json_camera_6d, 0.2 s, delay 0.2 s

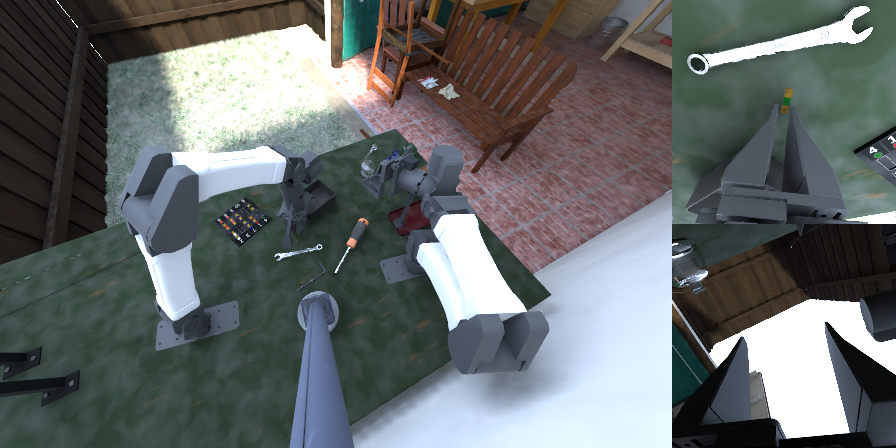R 105 -128 640, -71 -48 52, -71 49 -51, 75. L -118 27 685, 0 51 86, -99 -15 9, 12. Camera 1478, 0 -50 -87
{"right": {"position": [0.105, -0.128, 0.640], "rotation": [0.016, 0.728, 0.686, -0.705, 0.494, -0.508], "gripper": 0.075}, "left": {"position": [-0.118, 0.027, 0.685], "rotation": [-0.170, 0.850, -0.499, -0.986, -0.146, 0.087], "gripper": 0.012}}

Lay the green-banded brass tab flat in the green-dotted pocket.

{"right": {"position": [0.105, -0.128, 0.640], "rotation": [0.016, 0.728, 0.685, -0.705, 0.494, -0.509], "gripper": 0.075}, "left": {"position": [-0.120, 0.032, 0.691], "rotation": [-0.178, 0.846, -0.503, -0.984, -0.154, 0.089], "gripper": 0.012}}
